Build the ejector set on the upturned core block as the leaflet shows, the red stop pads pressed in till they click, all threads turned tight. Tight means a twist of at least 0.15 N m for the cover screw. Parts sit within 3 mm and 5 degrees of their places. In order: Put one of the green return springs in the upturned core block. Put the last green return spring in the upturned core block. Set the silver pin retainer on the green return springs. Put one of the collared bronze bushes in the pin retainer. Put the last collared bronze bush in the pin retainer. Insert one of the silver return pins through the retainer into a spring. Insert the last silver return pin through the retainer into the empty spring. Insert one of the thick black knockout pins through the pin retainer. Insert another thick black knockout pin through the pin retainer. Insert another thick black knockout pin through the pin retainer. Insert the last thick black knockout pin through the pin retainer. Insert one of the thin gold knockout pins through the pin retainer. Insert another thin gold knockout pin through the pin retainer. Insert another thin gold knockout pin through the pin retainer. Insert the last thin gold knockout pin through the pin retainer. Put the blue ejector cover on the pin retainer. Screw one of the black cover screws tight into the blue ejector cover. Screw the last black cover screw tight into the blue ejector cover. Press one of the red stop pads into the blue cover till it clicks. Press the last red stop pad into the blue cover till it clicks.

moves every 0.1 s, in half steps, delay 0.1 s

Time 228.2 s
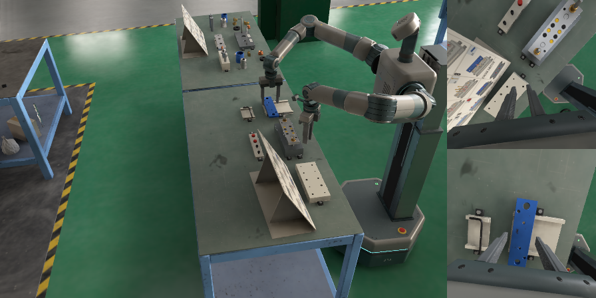C539 R553824758500600500599500514076e613729813 L585793623499600500552500585028e635705559

L528510380499444498500
L522516404499454498500
L518520426499462498500
L512518450500474500500e523532469
L509516471498482501500e510534478
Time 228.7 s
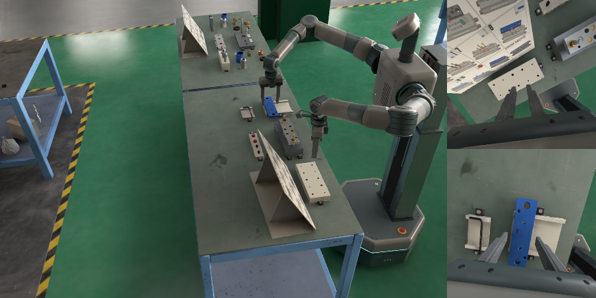C539 R553824758500600500599500514076e612730813 L589796602500600500519500598028e649710545

L505510485
hold
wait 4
L501500502
L501500504
hold
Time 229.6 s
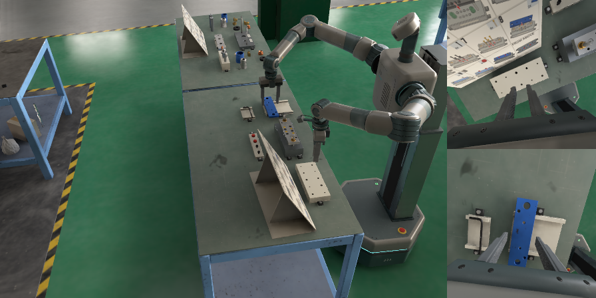C539 R553824758500600500599500514076e612730813 L590798599500600500513500599028e651714541

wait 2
L503498500
hold
R503502500
R503516503500502500500
R503532503
